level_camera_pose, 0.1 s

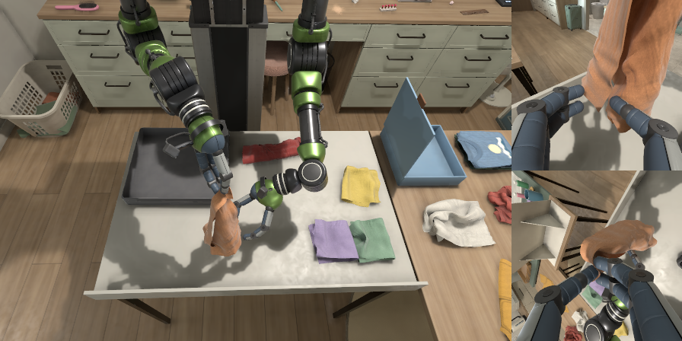R -55 536 314, 25 83 -50, -55 55 63, 0, tips 0 -7 145, 12 5 147, -12 5 146. L -13 733 299, -57 46 -68, -76 0 64, 32, tips 0 25 146, 12 -24 147, -12 -24 147. Base. Camera 868, 3 83 55, 100 -3 0
R486634329525583450445555563000t500500500i500500500m500500500 L497683325443546432424500564032t500500500i500500500m500500500 B500500500

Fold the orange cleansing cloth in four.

R486634328525583450445555563000t500516492i500487493m500488494 L497683324443546432423500564020t500494500i500506500m500506500
